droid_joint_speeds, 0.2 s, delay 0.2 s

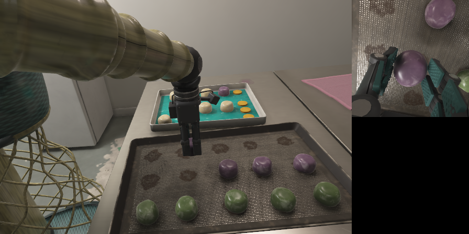R joints 119 68 42 122 88 66 -108, 586 -378 96, 1 1 -100, -36 -93 -1, 51. Torso joints 689. Base. Camera 407 -894 496, 23 84 -49, 94 -32 -11

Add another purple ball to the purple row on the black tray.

[-0.16, -0.03, -0.09, -0.04, -0.16, -0.20, 0.06, 0.57, 0.000, 0.001, 0.000, 0.00]
